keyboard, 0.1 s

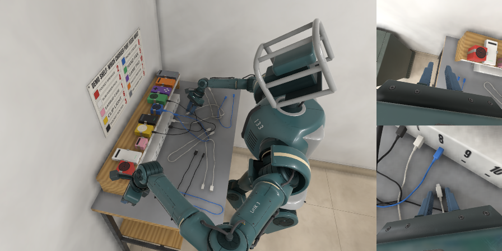R -2 1044 1168, -42 87 -25, -54 -1 84, 29. L -224 781 431, -51 86 12, 22 0 97, 30. Base. Camera 1060, -1 71 71, 100 1 0

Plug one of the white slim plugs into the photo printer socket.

R> x29
